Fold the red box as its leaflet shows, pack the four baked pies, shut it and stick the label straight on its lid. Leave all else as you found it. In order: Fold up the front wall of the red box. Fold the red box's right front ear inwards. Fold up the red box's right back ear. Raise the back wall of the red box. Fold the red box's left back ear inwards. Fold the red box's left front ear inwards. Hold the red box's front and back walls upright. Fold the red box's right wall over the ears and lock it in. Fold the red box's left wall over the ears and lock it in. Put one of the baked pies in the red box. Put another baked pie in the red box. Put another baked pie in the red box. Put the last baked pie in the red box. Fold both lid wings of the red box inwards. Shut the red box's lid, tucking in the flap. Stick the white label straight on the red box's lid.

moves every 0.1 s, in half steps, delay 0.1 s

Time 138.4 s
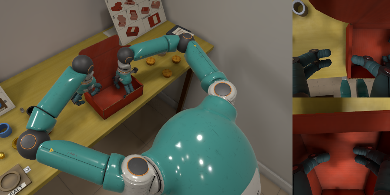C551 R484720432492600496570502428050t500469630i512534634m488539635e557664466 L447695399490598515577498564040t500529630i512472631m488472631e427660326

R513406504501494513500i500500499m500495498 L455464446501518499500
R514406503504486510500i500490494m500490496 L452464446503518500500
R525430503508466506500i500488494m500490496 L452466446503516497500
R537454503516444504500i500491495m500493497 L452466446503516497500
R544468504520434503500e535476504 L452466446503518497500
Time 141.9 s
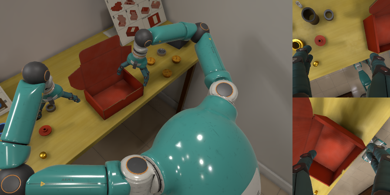C551 R497694433482598503596518477122t500431647i512570647m488570647e571651468 L428679376498598522591493541126t500575645i512426646m488426647e427655296

Rm500501500
R511502509500494500500t500507500i500493500m500494500 Lt500494500i500506500m500506500
R542506531506474497500t500512500i500487500m500488500 Lt500488500i500513500m500512500
R573508554510458496500t500511500m500488500 Lt500488500i500512500
R587508563511450494500t500509499i500490499m500489499 Lt500490500i500511500m500510500
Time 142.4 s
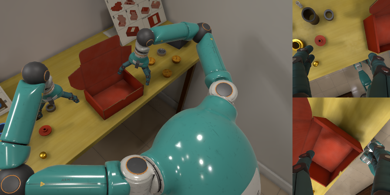C551 R501695436483598503597517486119t500431646i512568647m488568647e576651469 L427679376498598522591493541120t500570646i512432647m488432647e427655296

R587508563513450496500t500507499i500490499m500489499 Lt500493500i500511500m500510500
R586510561513450496500t500506500i500489500m500489500 Lt500495500i500512500m500511500
R586510561513450493500t500506500i500488500m500489500 Lt500495500i500511500m500510500
R586510561513450493500t500507500i500495500m500494500 Lt500494500i500512500m500510500
R585508563513448496500t500508500i500495500m500496500 Lt500493500i500512500m500511500
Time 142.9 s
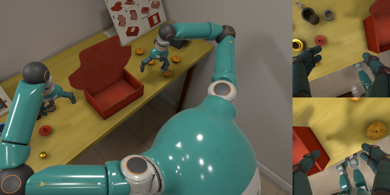C551 R525697453485599506594512533091t500443646i512551647m488550646e605653468 L428679376498598522591493541091t500557646i512450647m488448647e427655296

R586508564513448496500i500499500m500499500 Lt500492500i500512500m500511500
R575508555511456494500t500506501i500491500m500491500 Lt500491500i500512500m500511500
R541504530507476496500t500501500i500498500m500499500 Lt500491500i500512500m500512500
R511502509t500501500i500497500m500497500 Lt500491500i500512500m500512500
R500500500t500501499i500503500m500503500 Lt500492500i500512500m500512500
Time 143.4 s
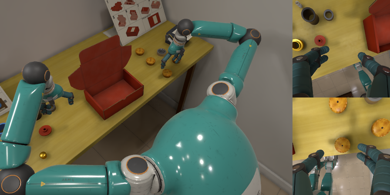C551 R544699468485598510574504567074t500452646i512543647m488543646e627649458 L428679376498598522591493541063t500546646i512467647m488463647e427655296

Ri500502500 Lt500489500i500506500m500513500
Lt500488500i500506500m500506500
R500500500500498500500 Lt500488500m500506500
Lt500487499m500503499
R499500501 L500498500t500494498i500505498m500507498
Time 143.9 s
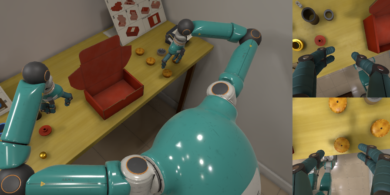C551 R544699468485598510573504568075t500453645i512545647m488546646e627649458 L428679376498598522591493541035t500530646i512479647m488477647e427655296

Lt500498500i500501500m500501500
Lt500497499i500502499m500502499
Lt500489497i500506498m500506498
Rt500502500i500498500m500498500 Lt500497500i500499500m500499500
R497518500t500503500
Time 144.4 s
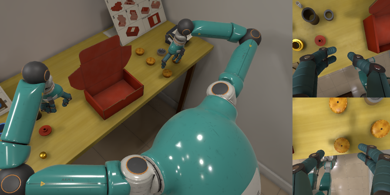C551 R544699468485598510573504568075t500453645i512545647m488546646e627649458 L428679376498598522591493541021t500521644i512483646m488483646e427654296

R494542500500502500500t500501500i500499500m500499500
R496556501t500503500i500498500m500498500
R499556501t500501500i500499500m500499500
R500546500t500503500i500498500m500498500
R500534500t500500501i500499500m500499500
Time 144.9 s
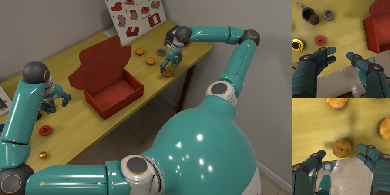C551 R543709468486598510574504567071t500456645i512544647m488544646e627651459 L428679376498598522591493541022t500521645i512481646m488481646e427654296

R500528500
R500528500t500499500
R500520500
hold
hold
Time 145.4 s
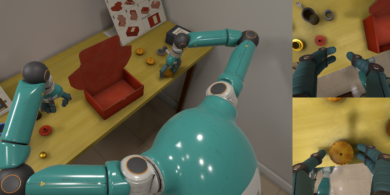C551 R543717468486598510574504567070t500456646i512543647m488543646e626652460 L428679376498598522591493541022t500521645i512481646m488481646e427654296

R500502500500500500500t500502500i500498500m500498501
Rt500505500i500495500m500495500
Rm500495500
Rt500505500i500495500m500495500
Rt500505500i500495500m500495500
Rt500505500i500495500
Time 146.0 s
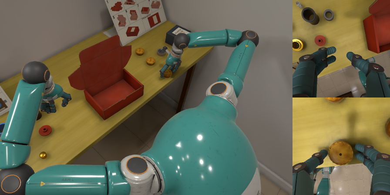C551 R543717468486598511574503567062t500460645i512538647m488540646e626652460 L428679376498598522591493541022t500521645i512481646m488481646e427654296

Rt500505500i500495500m500495500
Rt500505500i500495500m500495501
Rt500505500i500495500
Rt500501500i500495500m500495501
Rt500499500i500500499m500495500
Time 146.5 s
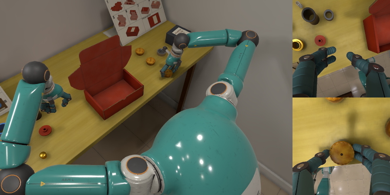C551 R543717468486598511574503567051t500467646i512533647m488537647e626652460 L428678376498598522591493541022t500521645i512481646m488481646e427654296

Rm500495500
Rm500495500
Rm500495500
Ri500500501m500495500
Rm500495500
Rm500495500
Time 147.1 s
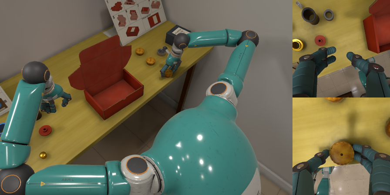C551 R543717468486598511574503567051t500466646i512533647m488533647e626652460 L428679376498598522591493541022t500521645i512481646m488481646e427654296

R499502499m500495500
Rm500499500
Rt500504499i500497499m500498499
Rt500506499i500496499m500497499
Rt500505499m500496499
Rm500495500
Ri500496500
hold
Rm500496500
R500488500
R499472499
R499444501t500505499i500497499m500496499
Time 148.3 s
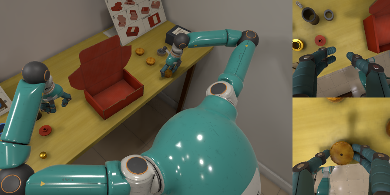C551 R543717468486599510574504567047t500467645i512531647m488531646e626652460 L428679376498598522591493541022t500521645i512481646m488481646e427654296

R500422500
R493408493
R482410484e476488510
R458432466
R431466445499500501500
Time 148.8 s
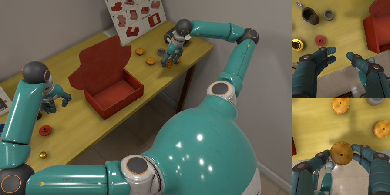C551 R541696466485598510574504567045t500468645i512530646m488530646e624649460 L428678376498598522591493541022t500521645i512481646m488481646e427655296

R415490432
R413498429499500501500
R414500430e387504522
R413500429499500501500e384496511
R413498429
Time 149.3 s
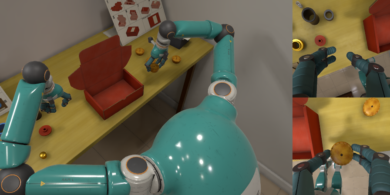C551 R520692449485598510574505567044t500469645i512530646m488530646e597651469 L428679376498598522591493541022t500521645i512481646m488481646e427655296

R413500429497500503500
R414500430
R414500430
R414500430499500501500
R413498429497500503500t500503500i500497500m500496500
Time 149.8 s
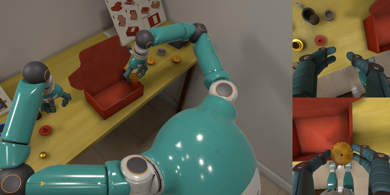C551 R499692432484598508574506567043t500469645i512530646m488530646e566651466 L428679376498598522591493541022t500521645i512481646m488481646e427655296

R414498430e408490453
R417500430i500497500e414488447
R441500452500500503500t500504500i500497500
R475498480
Rt500505499i500497499
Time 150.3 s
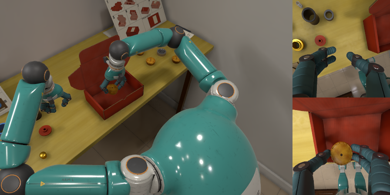C551 R474692412483598508574508567042t500469645i512529647m488529646e541649454 L427678376498598522591493541022t500521645i512481646m488481646e427654296

hold
Ri500496499m500496499
hold
R500510500500498500500
R499536499
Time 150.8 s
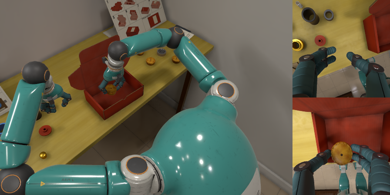C551 R474692412482598507574509567041t500471645i512528646m488529646e541649454 L428679376498598522591493541022t500521645i512481646m488481646e427654296

R499562499500498500500
R499576499
R499576499
R500562500
R501548501
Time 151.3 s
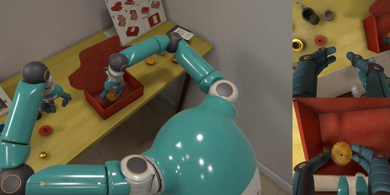C551 R474708411482598507573509568040t500471645i512528646m488528646e541658456 L428679376498598522591493541022t500521645i512481646m488481646e427654296

R500536500
R500528500t500503500i500498500m500498500
R500514500t500501500i500499500m500499500
Rt500499500i500501500m500501500
Rt500497500i500503500m500503500
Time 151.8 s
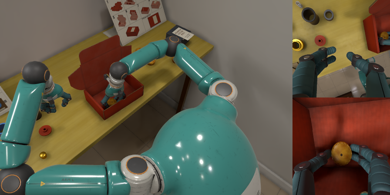C551 R474716411482598507573509568040t500471646i512528646m488528646e541663456 L428678376498598522591493541022t500521645i512481646m488481646e427654296

Rt500496500i500504500m500505500
Rt500495500i500506500m500507501
Rt500493500i500508500m500511501
Rm500513501
Rm500513501
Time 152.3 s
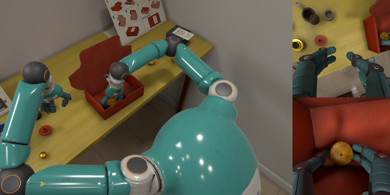C551 R474716411482598507573509568050t500465646i512533646m488531646e541663456 L428679376498598522591493541022t500521645i512481646m488481646e427654296

Rm500512501
R501498501m500511501 L500500500
R501480501m500510501
R501454501m500507501
R500422500m500497500
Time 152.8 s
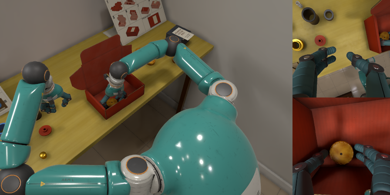C551 R474715411482598507573509568062t500461646i512537646m488544647e541662456 L428679376498598522591493541022t500521645i512481646m488481646e427655296

R503406503m500494500
R517410514m500493500
R534428531501502501500t500496500i500505500m500499500
R555462553504504501500
R570490568506506503500t500496500m500502500e585488543
